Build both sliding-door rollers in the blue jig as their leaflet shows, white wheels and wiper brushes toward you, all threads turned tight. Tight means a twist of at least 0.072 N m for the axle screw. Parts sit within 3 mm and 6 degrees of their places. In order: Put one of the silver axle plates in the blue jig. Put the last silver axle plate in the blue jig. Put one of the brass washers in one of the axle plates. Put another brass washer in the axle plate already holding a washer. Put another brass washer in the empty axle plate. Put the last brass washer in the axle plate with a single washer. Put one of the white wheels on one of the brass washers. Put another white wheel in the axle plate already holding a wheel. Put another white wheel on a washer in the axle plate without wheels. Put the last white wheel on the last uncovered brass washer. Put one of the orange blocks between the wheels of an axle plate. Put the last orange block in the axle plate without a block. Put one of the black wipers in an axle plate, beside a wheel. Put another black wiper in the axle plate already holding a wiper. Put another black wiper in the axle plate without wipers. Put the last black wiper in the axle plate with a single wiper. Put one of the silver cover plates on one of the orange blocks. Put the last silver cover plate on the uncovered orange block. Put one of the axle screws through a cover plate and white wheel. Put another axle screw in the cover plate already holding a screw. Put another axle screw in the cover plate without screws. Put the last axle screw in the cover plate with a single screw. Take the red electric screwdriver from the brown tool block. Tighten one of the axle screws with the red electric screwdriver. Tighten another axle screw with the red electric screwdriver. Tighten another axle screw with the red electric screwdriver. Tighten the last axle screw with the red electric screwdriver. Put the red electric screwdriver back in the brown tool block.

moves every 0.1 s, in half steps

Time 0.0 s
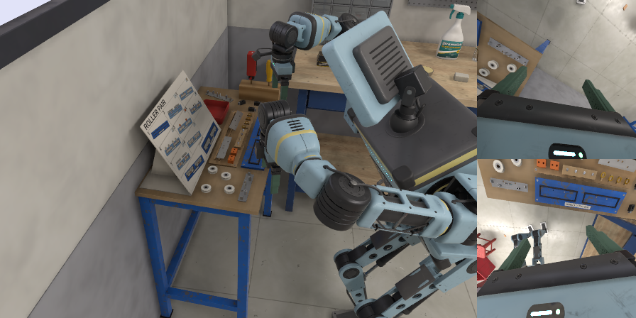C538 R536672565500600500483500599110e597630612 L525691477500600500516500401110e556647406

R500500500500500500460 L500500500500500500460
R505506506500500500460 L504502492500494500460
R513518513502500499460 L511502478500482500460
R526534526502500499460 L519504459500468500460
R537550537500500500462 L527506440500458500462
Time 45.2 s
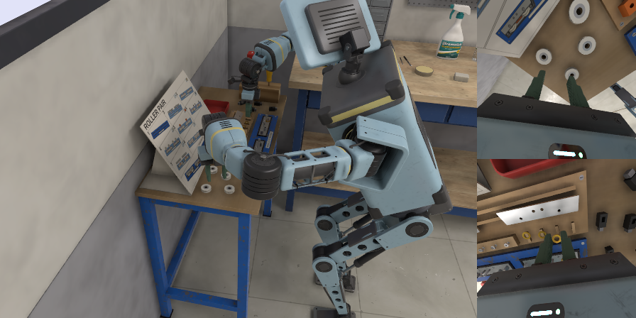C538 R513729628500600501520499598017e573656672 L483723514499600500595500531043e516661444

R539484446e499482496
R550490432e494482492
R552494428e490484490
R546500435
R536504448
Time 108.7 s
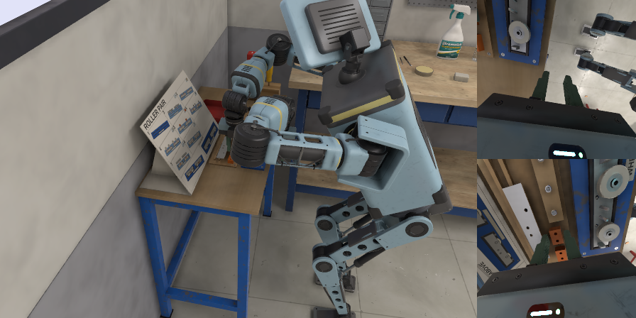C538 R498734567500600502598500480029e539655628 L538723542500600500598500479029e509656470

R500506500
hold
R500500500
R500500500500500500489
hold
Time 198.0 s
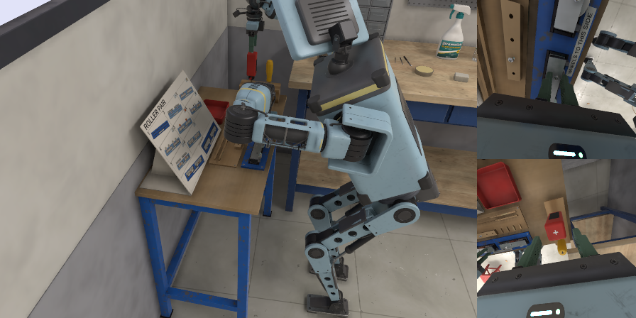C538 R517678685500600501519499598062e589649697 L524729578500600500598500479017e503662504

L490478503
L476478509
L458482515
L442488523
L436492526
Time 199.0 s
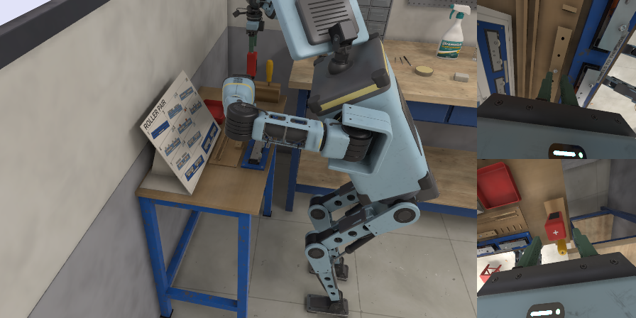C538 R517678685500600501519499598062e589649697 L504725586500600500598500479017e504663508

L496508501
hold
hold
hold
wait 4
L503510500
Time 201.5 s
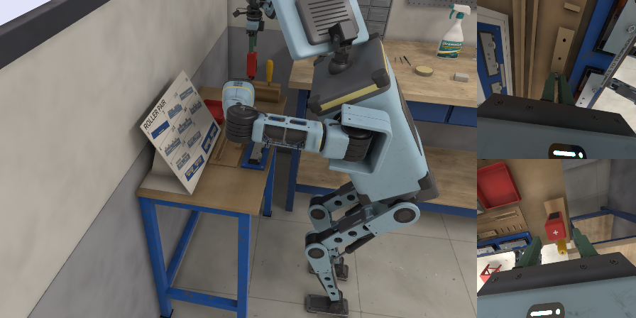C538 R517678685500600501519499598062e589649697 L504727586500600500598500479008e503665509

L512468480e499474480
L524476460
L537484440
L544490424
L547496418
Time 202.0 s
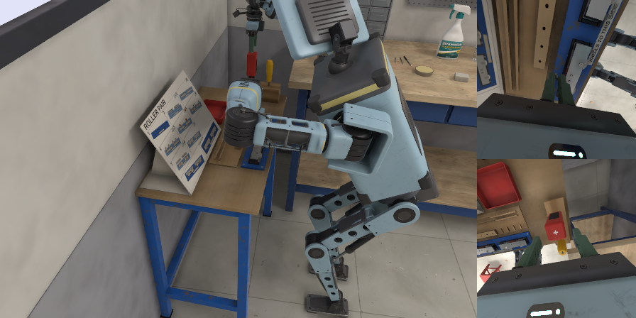C538 R517678685500600501519499598062e589648697 L512722574500600501598501479008e503660497

L545500428
L536502443
L523506461
L514510476
L507512489
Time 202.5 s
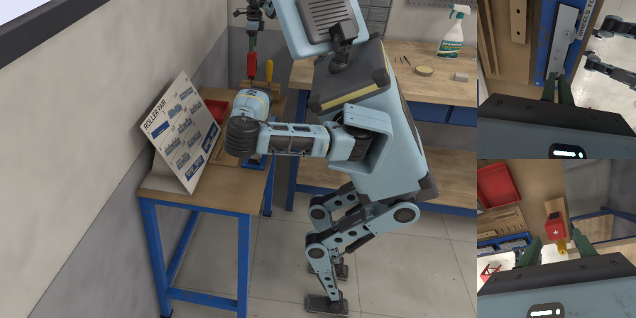C538 R517678685500600501519499598062e589648697 L520724560500600500598500479008e504660485

L502512496
hold
hold
L500500500
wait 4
L500502500
L500504500
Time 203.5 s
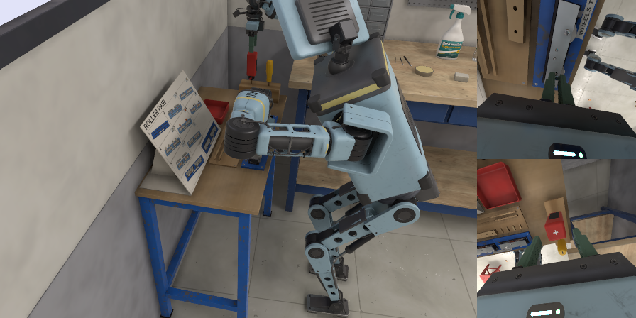C538 R517678685500600501519499598062e589648697 L520725560500600500598500479008e504661484

L500506500
L500506500
L500506500
L500508500e500496500
L500510500
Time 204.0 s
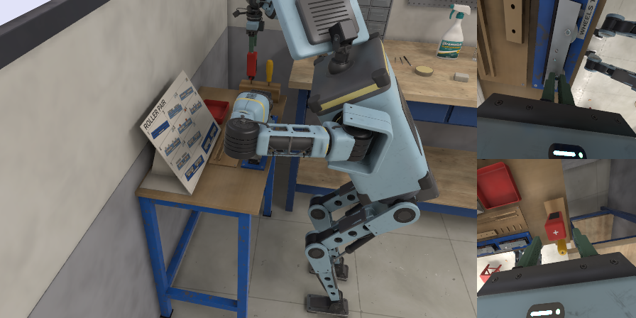C538 R517678685500600501519499598062e589648697 L520727560500600500598500479008e503661484

L500508500
L500508500
L500508500
L500506500
hold
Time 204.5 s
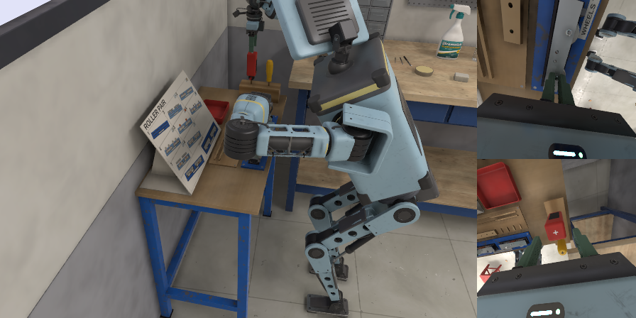C538 R517678685500600501519499598062e589648697 L520729560500600500598500479008e503662485

hold
L500500500500500500510
L500500500500500500509
hold
hold
R500502500 L500498500
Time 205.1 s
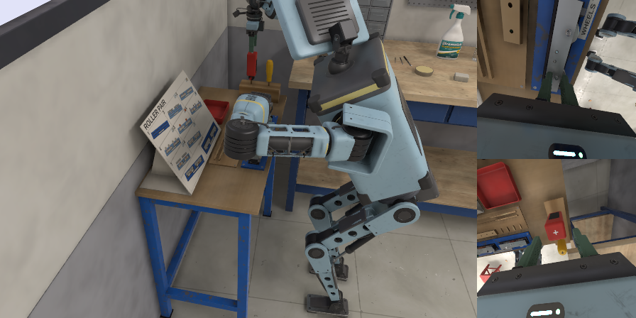C538 R517678685500600501519499598062e589648697 L520729560500600500598500479017e503662485

R499512498 L500490500
R497528500 L498478497
R498546501 L484472487
R500560500500502500500 L469470474
R500562500 L452470459
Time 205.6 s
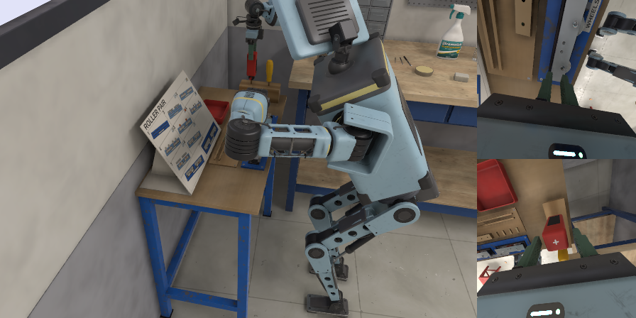C538 R517689685500600501520499598062e590652698 L516723556500600500598500479017e504660481

R500558500 L440470448500500500540
R500544500 L434470440500500500540
R500532500 L429470437500500500540
R500520500 L429470437500500500527
R500512500 L433470441e521488455
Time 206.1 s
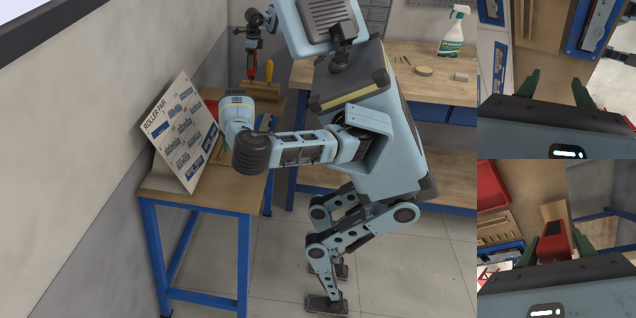C538 R517698685500600501520499598062e591656699 L498715539500600501598500479062e510658464

R500506500 L440476448
R500502500500500500460 L449482456
R500500500500500500460 L464492468
R500500500502500499460 L474500477
R500500500500500500460 L484506487
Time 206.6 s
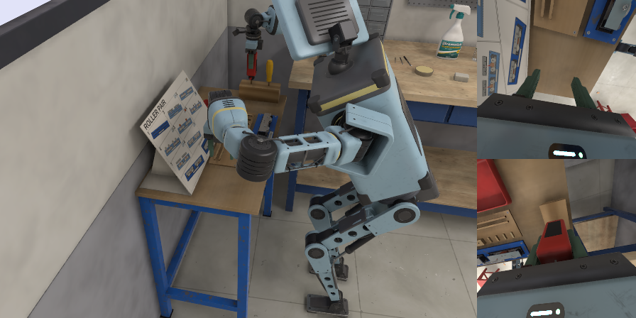C538 R517699685501600501520498598042e591657699 L487712530500600501598500479062e513657457

R500500500500500500490e502492499 L492508493
R500500500500500500490 L499506498
R500500500500500500490
hold
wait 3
R500484500
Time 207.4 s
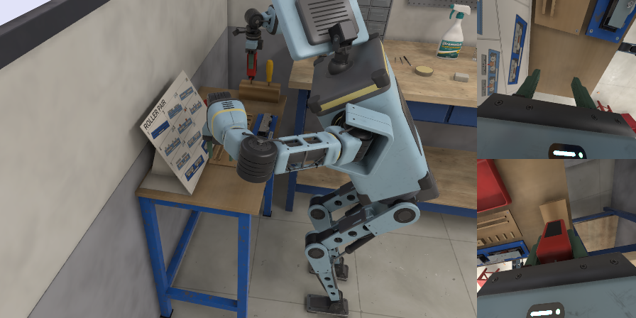C538 R517699685501600501520499598042e592656699 L487713529500600500598500479062e513658456

R500464500
R500438500
R502422499
R500424497
R499438496
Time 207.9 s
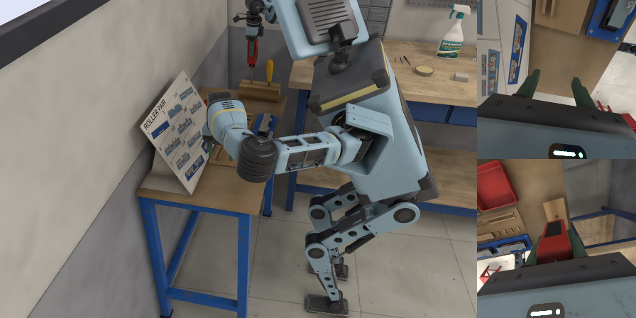C538 R517682685500600501520499598042e590651697 L487713529500600500598500479062e513658456

R500456484
R501468469
R502482445e491480492
R502490422
R501498402
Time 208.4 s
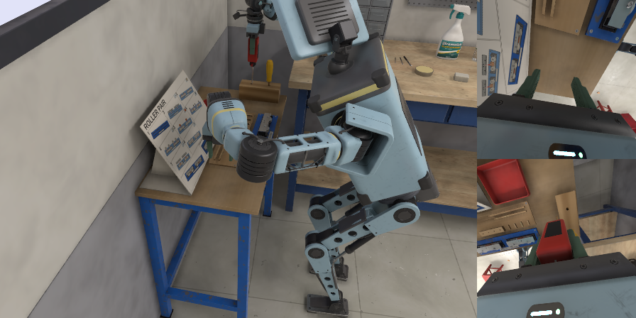C538 R517677671500600502520498598042e587647695 L487713529500600500598500479062e513658456

R502502393499500498500
R502504391e467478481
R502504391e463474476
R501504389e456474471
R501506389e454476468
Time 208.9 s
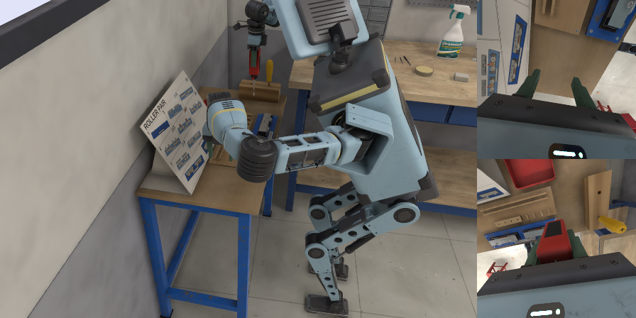C538 R518678642501600502520498598042e577641690 L487713529500600500598500479062e513658456

R502506391e450476463
R502506391e448474457
R501506389e446474451
R501506389e445472444
R501506389e446472438
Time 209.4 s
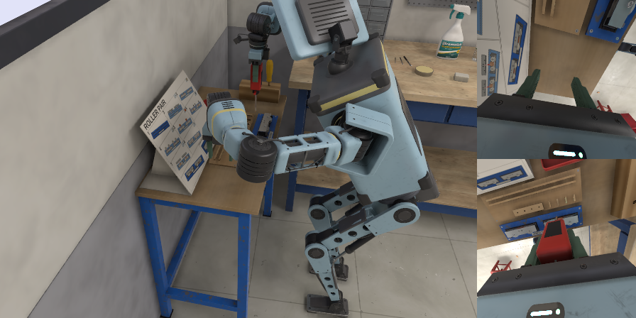C538 R519680613500600502520498598042e563634677 L487713529500600500598500479062e513658456

R502504391e445478434
R502504391e448478429
R501506392497500500500e452480423
R501506392e453484419
R501506392e456486413
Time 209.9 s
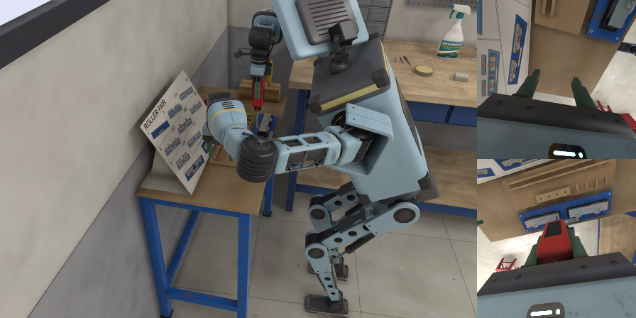C538 R520682583500600501520499598042e550629657 L487713530500600500598500479062e513658456

R502506393e462486410
R502508403e469492417
R500510420e477496429
R501512440e482502445
R500512462e488504466
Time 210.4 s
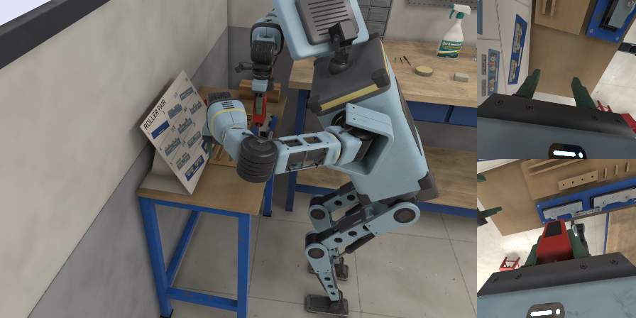C538 R520686562500600501520499598042e542627636 L487713529500600500598500479062e513658456

R498514478e492506481
R499514493e495504491
R500510497
R500504500
hold
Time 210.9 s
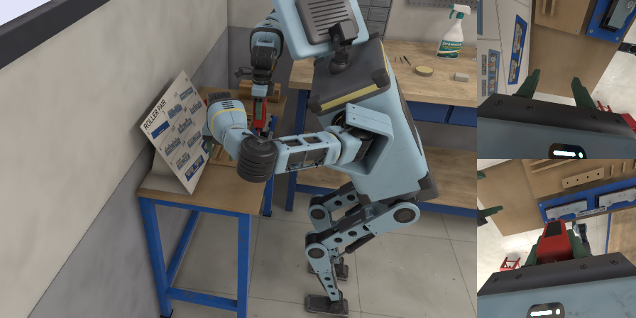C538 R520688560500600501520499598042e541628634 L487713529500600500598500479062e513658456

hold
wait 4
R500502500
R497506500
hold
hold
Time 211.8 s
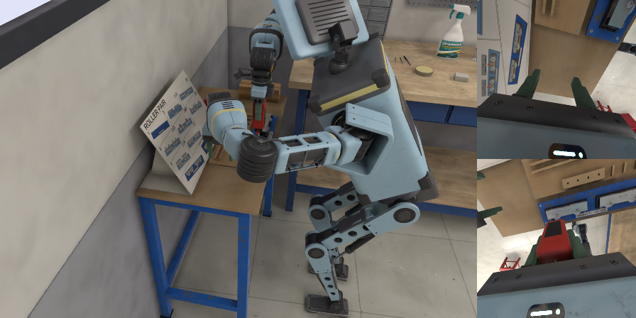C538 R520689560500600501520499598042e540629634 L487713529500600500598500479062e513658456

hold
R500500500
R500504500
R500510500
R501512502
R501512502
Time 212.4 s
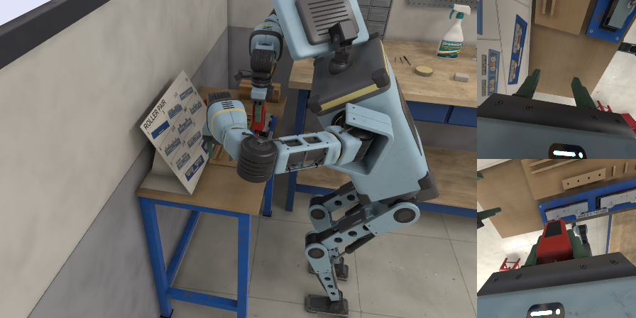C538 R520691560499600501520499598042e540629634 L487713529500600500598500479062e513658456

R500512500
R500512500
hold
hold
hold
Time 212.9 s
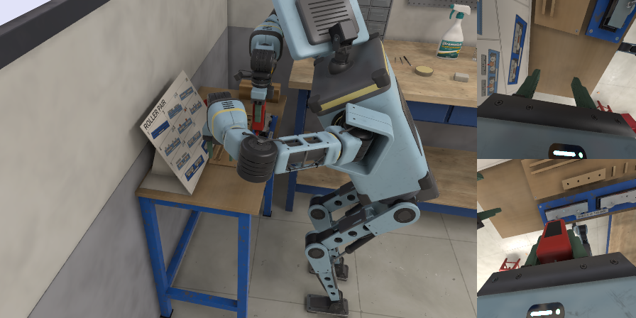C538 R520691560499600501520499598042e540629634 L487713529500600500598500479062e513658456

hold
hold
R500512500
hold
hold
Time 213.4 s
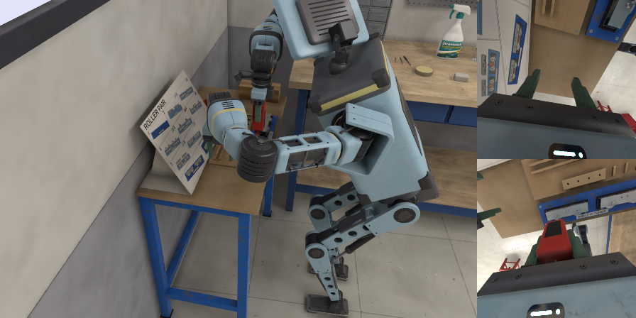C538 R520691560499600501520499598042e540630634 L487713529500600500598500479062e513658456

hold
R502512499
hold
hold
hold
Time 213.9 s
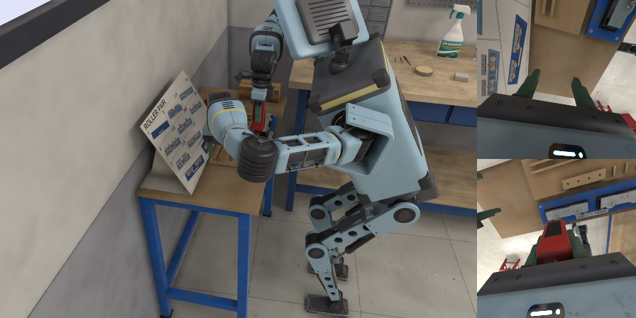C538 R520692560499600501520499598042e540630634 L487713529500600500598500479062e513658456

R500512500
hold
hold
hold
R501512502
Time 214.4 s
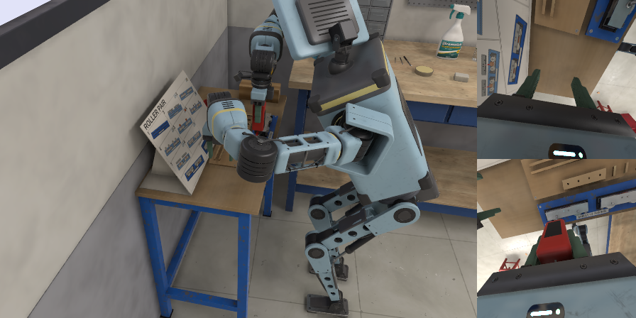C538 R520692560499600501520499598042e540630634 L487713529500600500598500479062e513658456

hold
hold
R500512500
hold
hold
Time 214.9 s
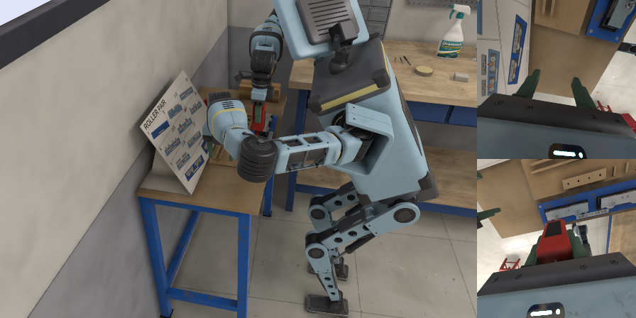C538 R520692560499600501520499598042e540630634 L487713529500600500598500479062e513658456

R500512500500500497500
hold
hold
hold
hold
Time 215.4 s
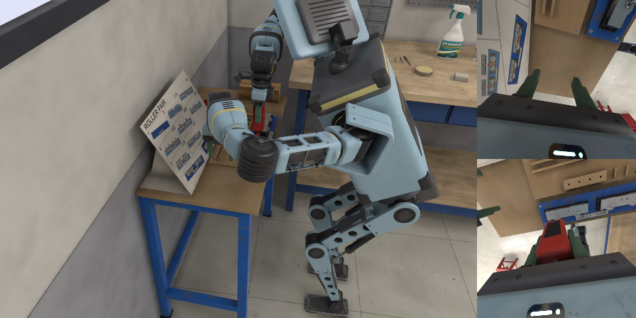C538 R520692560499600501517499598043e540630634 L487713529500600500598500479062e513658456

hold
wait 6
R503510500499494498500
R503508500499482498500
R501506502499476498500
R502502499500474497500
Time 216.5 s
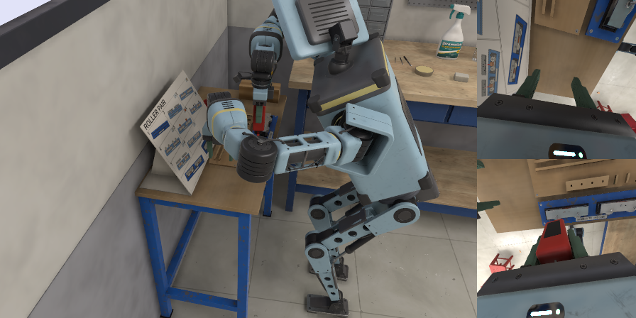C538 R520692560499600501507499600043e539631634 L487713529500600500598500479062e513658456

R500500500500482497500
R500498500
R501492502
R503490500
R502492499
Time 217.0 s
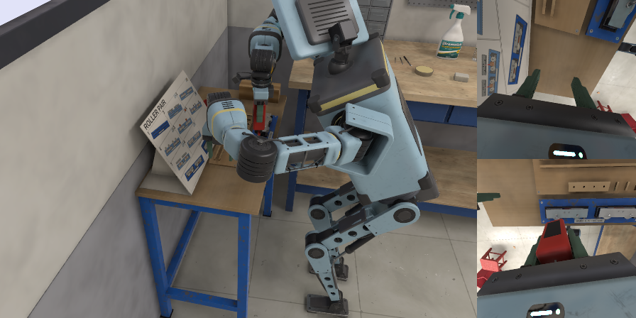C538 R520691560500600501499499600043e539632634 L487713529500600500598500479062e513658456

hold
R500496500
hold
hold
hold
R500490500
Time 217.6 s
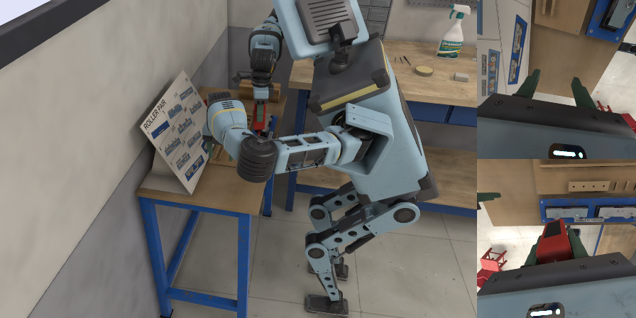C538 R520691560500600501499499600043e539632634 L487713529500600500598500479062e513658456

R501482504500502500500
R504482517500506500500
R506490533500512500500
R512494550500514500500e520488548
R515498560500514500500e525490557
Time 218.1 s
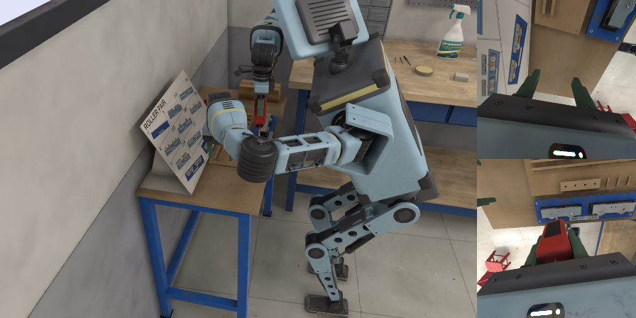C538 R521688567500600501506499600043e541630641 L486713529500600500598500479062e513658456

R512498554500514500500e524494552
R512500544500514500500
R508500532500514500500
R506500523500514500500
R503502513
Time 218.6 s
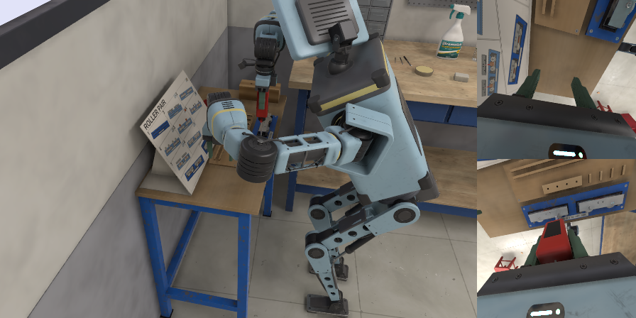C538 R524688577500600500518500598043e546629651 L487713529500600500598500479062e513658456

R502502509
hold
hold
hold
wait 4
R497502500
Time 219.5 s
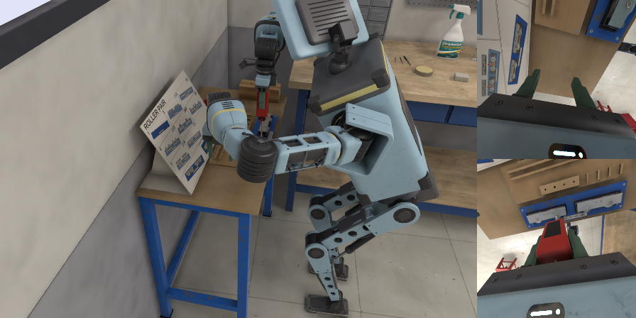C538 R524689579500600501520499598043e546630652 L487713529500600500598500479062e513658456

R497506500
hold
R500500500
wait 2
R500502500
R500508500
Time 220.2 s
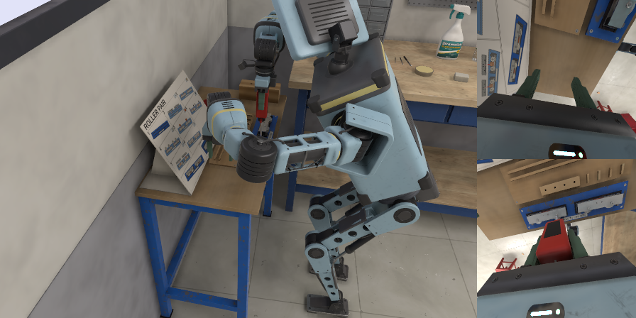C538 R523690579500600501520500598043e546630652 L487713529500600500598500479062e513658456

R500512500
R500512500
R500514500
hold
R499512498500500500500
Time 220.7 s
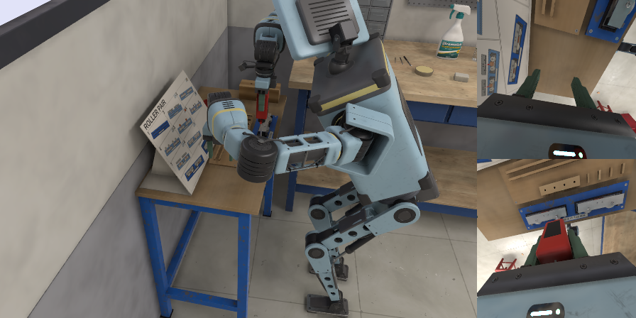C538 R524691579500600501520499598043e545631652 L487713529500600500598500479062e513658456

hold
hold
hold
hold
hold
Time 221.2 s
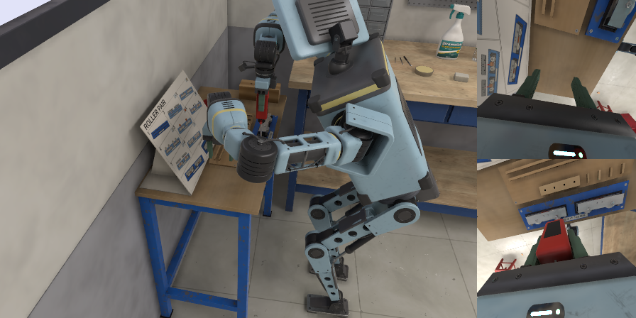C538 R524691578500600501520499598043e545631652 L487713529500600500598500479062e513658456

hold
R500512500
hold
hold
hold
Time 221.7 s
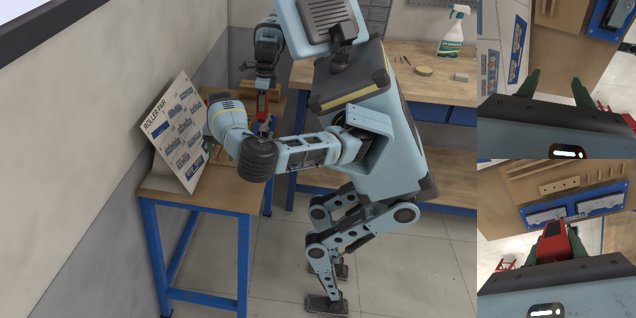C538 R524691579500600501520499598043e545631652 L487713529500600500598500479062e513658456

hold
hold
R500512500
hold
hold
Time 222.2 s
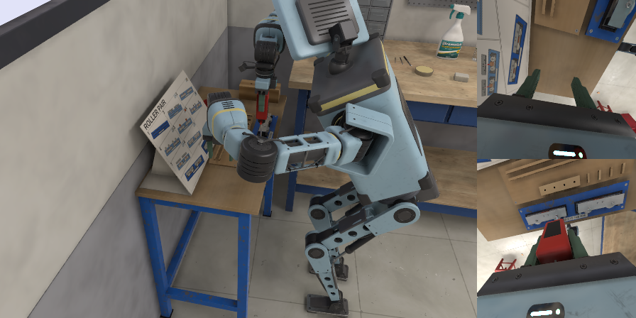C538 R524691579500600501520499598043e545631652 L487713529500600500598500479062e513658456

hold
hold
R499512498
hold
hold
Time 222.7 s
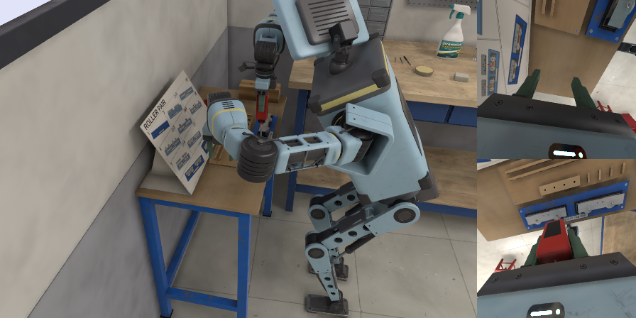C538 R524692578500600501520499598043e545631652 L487713529500600500598500479062e513658456

R498512501
hold
hold
R500512500
hold
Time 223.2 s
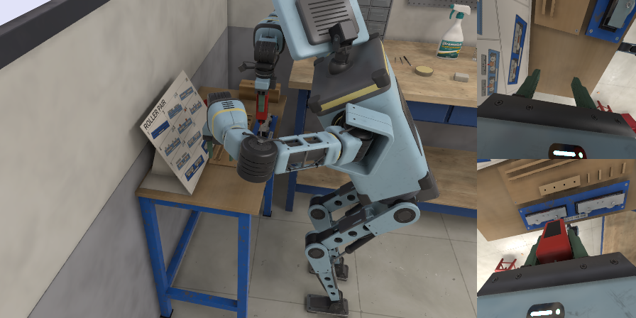C538 R524692579500600501520499598043e545631652 L487713529500600500598500479062e513658456

hold
hold
hold
hold
R500512500
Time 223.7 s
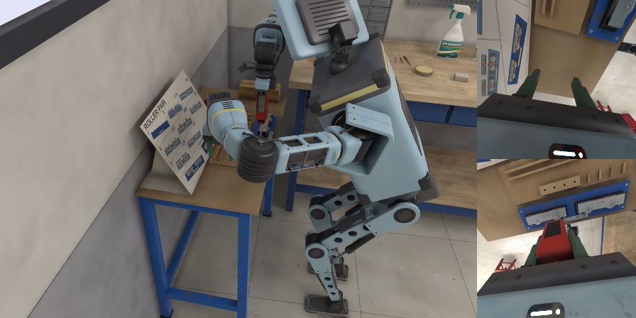C538 R524692579500600501520499598043e545631652 L487713529500600500598500479062e513658456

hold
hold
hold
hold
hold
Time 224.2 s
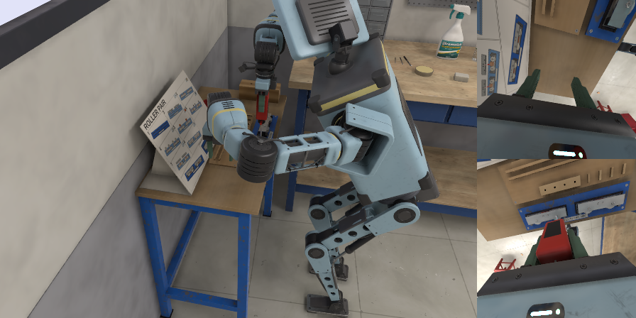C538 R524692579500600501519499598043e545631652 L487713529500600500598500479062e513658456

hold
hold
hold
hold
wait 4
R500508500500496500500
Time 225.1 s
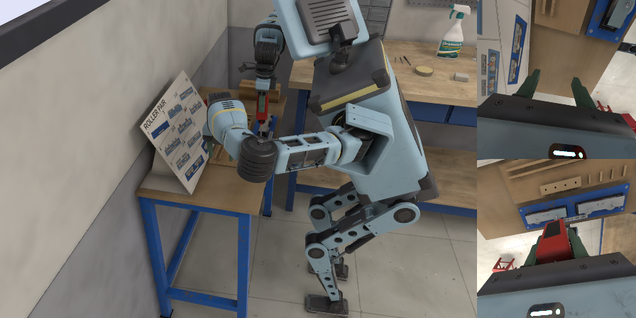C538 R524692578499600501517499598044e545631652 L487713529500600500598500479062e513658456

R500506500500484500500
R500502500500476500500
R500500500500474500500
R500498500500482500500
R500496500
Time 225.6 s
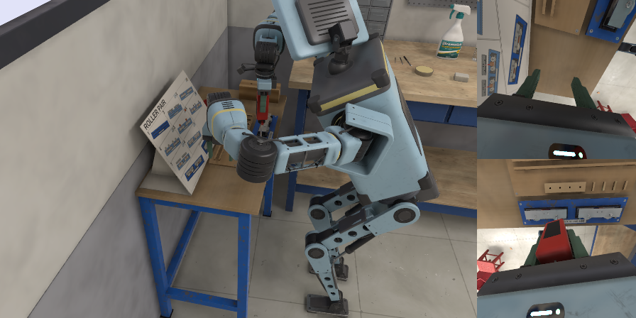C538 R524692578500600501500499600044e544633652 L487713529500600500598500479062e513658456

R502490499
R502488499
hold
R500496500
hold
hold
